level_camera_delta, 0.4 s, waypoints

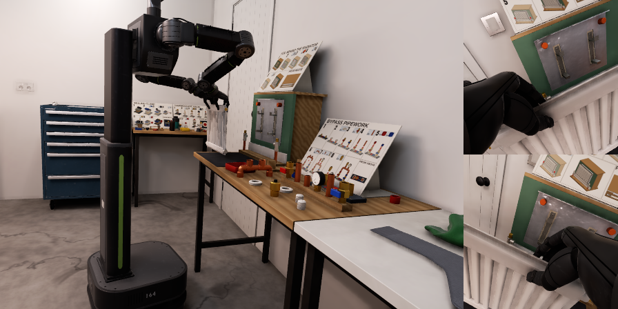R -57 19 1723, 5 89 45, 91 -23 36, 16, tips 14 23 105, 20 52 105, 3 52 105, -10 51 103, -23 52 92. L -122 19 1889, 34 89 -31, -92 24 -32, 16, tips 12 -24 105, 16 -53 106, 3 -53 105, -11 -52 103, -24 -51 92. Base. Camera 1078, 1 16 99, 100 -7 0

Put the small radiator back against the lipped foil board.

R632418440501502500485t503536482i497481492m500491495r501495498l500497499 L633419441500501499485t505461480i500520492m501509496r501506498l501504499 B500500500
